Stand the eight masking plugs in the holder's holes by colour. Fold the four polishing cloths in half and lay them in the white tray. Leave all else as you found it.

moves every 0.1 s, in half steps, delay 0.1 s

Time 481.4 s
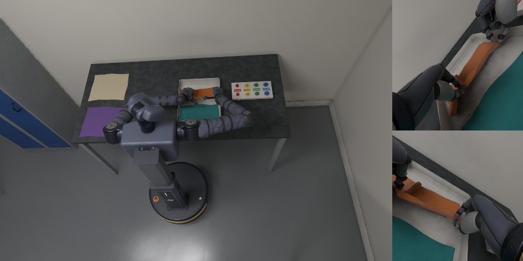C562 R495924542484596523501477597000t515541623i517554623m506545563r489543556l478542551e542848447 L452924543499597524463522410000t516462625i516447626m506455563r490457556l478458551e363872498

R500514500 L500514500
R500514500 L501514498500498500500
R500510500 L501512498
R500506500 L500508500500498500500
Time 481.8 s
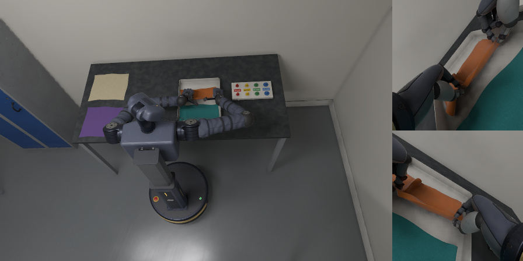C562 R495927542484596523501477597000t515541623i517554623m506545563r489543556l478542551e541850448 L452927543498597524465522409000t516462625i516447626m506455563r490457556l478458551e364874497

R500504500 L500504500
hold
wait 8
Lt500487495i502511496m500500502r500501501l501501501
Lt500499498i500498499m500501507r500502504l501501504
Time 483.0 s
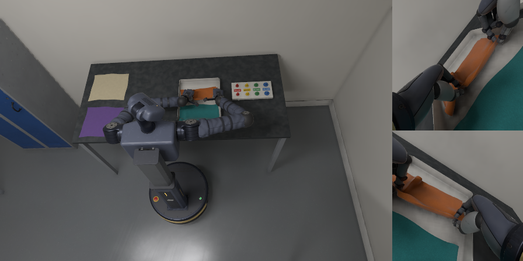C562 R495928542484596523501477597000t515541623i517554623m506545563r489543556l478542551e541850448 L452928543498597524465522409000t516462626i516447626m506455563r490457556l478458551e364874497

Lt499509499i498488500m500500508r500501506l500501505
Lt499510499i498483501m500500506r500501505l500501504
Li498482499m500500505
Li500494499m500501504r500500502l500500502
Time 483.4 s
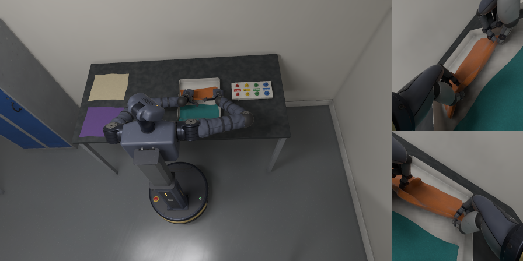C562 R495928542484596523501477597000t515541623i517554623m506545563r489543556l478542551e541850448 L452928543498597524465522409012t515472624i515433626m506456572r490459562l478460556e364874497

Lt500501500r500500502l500500502
Li500503500r500500502
Lr500500502
Ll501500501
Lr500501501
Lr500501501l500501501
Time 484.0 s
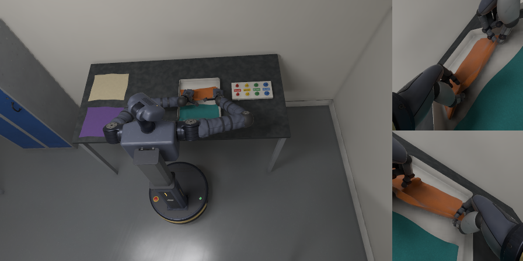C562 R495928542484596523501477597000t515541623i517554623m506545563r489543556l478542551e541850448 L452928543498597524465522409013t515473624i515433626m506457574r490460566l478461559e364874497

Ll500501501
L500494500500498500500
L500488500497498500500
L500482497496496499500
L498478499494494501500
L498476499494494501500
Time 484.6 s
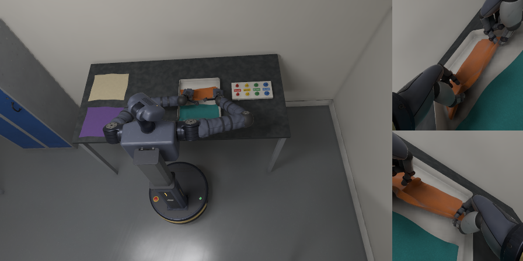C562 R495928543484596523501477597000t515541623i517554623m506545563r489543556l478542551e541850448 L452925542498597522468520408013t515473624i515433626m506457574r490460566l478461560e365873497

L497476500493492499500e504484508
L490474502488488498500
L483470504487484497500
L478474505487482497500
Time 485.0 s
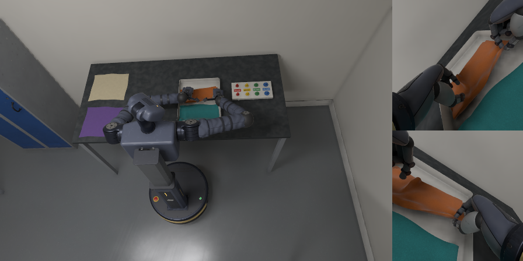C562 R495928542484596523501477597000t515541623i517554623m506545563r489543556l478542551e541850448 L450919543497599515475514404013t515473624i515433626m506457574r490460566l478461560e365870499

L475482505487482497500
L472490506488484498500e489490507
L472496506491484498500e485486509
L471500504491484498500e480484509
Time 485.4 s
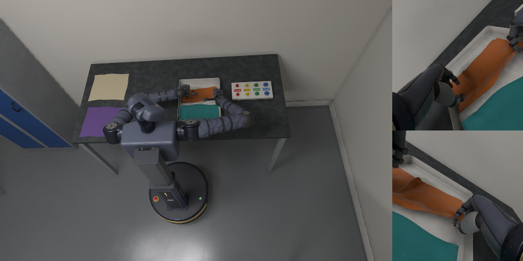C562 R495928543484596523501477597000t515541623i517554623m506545563r489543556l478542551e541850448 L444916543498600505489505401013t515473624i515433626m506457574r490460566l478461560e362868500

L468500505491486498500e476490507
L473498504494490498500e482496503
L480500502496492499500e486500501
L489502501
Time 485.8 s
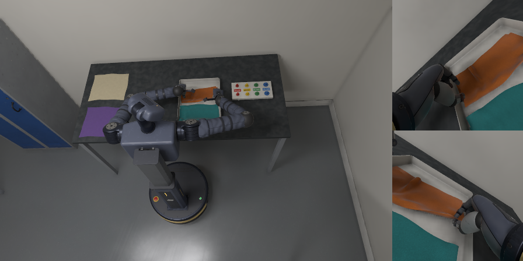C562 R495928543484596523501477597000t515541623i517554623m506545563r489543556l478542551e541850448 L439916544500600501497501400013t515473624i515433626m506457574r490460566l478461560e358867501

L497500500
L500498500500500500500
hold
hold
hold
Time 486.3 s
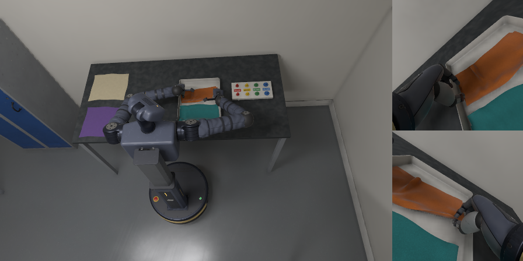C562 R495928542484596523501477597000t515541623i517554623m506545563r489543556l478542551e541850448 L438916544500600500498500400013t515473624i515433626m506457574r490460566l478461560e358867501

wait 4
Rt502512495i502488495m500500502r500499501l500499501
Rt501499499i500500499m500499505r501498503l501498503
Rt500489502i499510502m500500507r501497507l501497506
Rt500487502i498512502m500499508r500498508l501498506
Rt499488502i498511502
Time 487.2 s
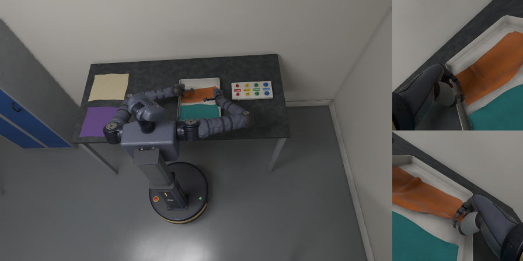C562 R495928543484596523501477597006t515533624i516562625m507544570r490540563l479539557e541850448 L438916544500600500498500400013t515473624i515433626m506457574r490460566l478461560e358867501

Rt500494501i499504501m500499504r500501503l500500503
Rt500498500i500501500r500500502
Rr500500501
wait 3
R500496500498500499500
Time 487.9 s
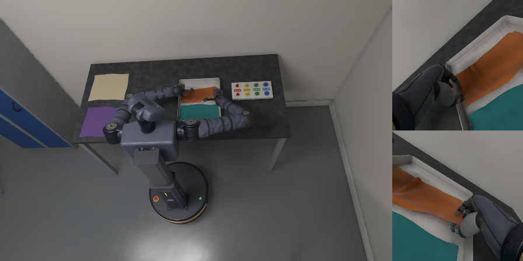C562 R495928542484596523501477597013t515527624i515566625m507543574r490540566l478539560e541850448 L438916544500600500498500400013t515473624i515433626m506457574r490460566l478461560e358867501

R500492497
R498484499497500497500 L497496500
R498478499496500499500 L497492500
R498474499494502498500 L497490500
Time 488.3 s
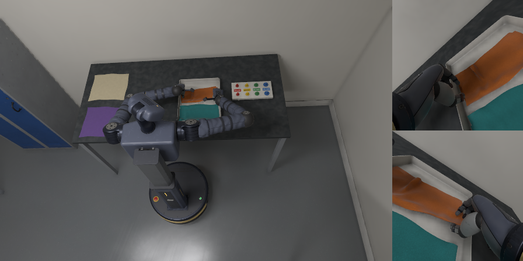C562 R495925542485597521501479598013t515527624i515566625m507543574r490540566l478539560e542848448 L438915544500600500498500400013t515473624i515433626m506457574r490460566l478461560e358866501

R497472497493502496500 L496490502
R494464501491504492500 L493486502500502500500
R490458502489506491500e497482516 L489480504500504500500
R483452502486506491500e496480520 L485474506500506500500
